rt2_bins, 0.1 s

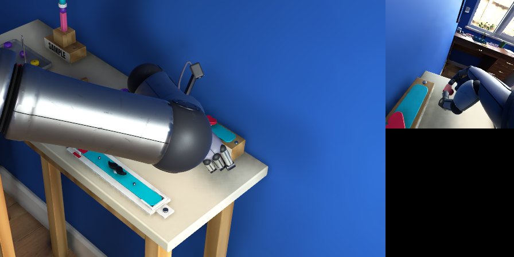R 519 -216 824, 49 -10 -87, -21 -98 0, 9, tips 14 24 90, 15 53 92, 5 37 56, -8 35 50. Base. Camera -167 -721 1612, 58 49 -65, 68 -73 6

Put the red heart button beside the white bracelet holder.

0 124 131 130 127 127 150 255 128 128 128 128 128 128 128 128 128 128 128 128 128 128 128
